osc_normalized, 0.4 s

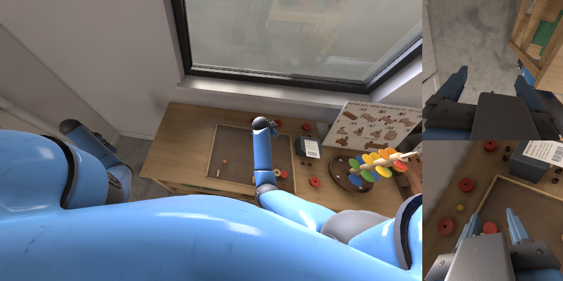R 592 -291 933, 36 -56 -74, -84 -55 1, 53. L 341 659 917, 0 0 -100, 0 -100 0, 94. Base. Camera 94 10 1650, 47 7 -88, 15 -99 0

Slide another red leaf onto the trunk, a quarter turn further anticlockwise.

[0.107, 0.329, -0.352, 0.003, -0.006, 0.048, -0.13, 0.000, 0.000, 0.000, 0.000, 0.000, 0.000, -1.00, 0.000, 0.000, 0.000]
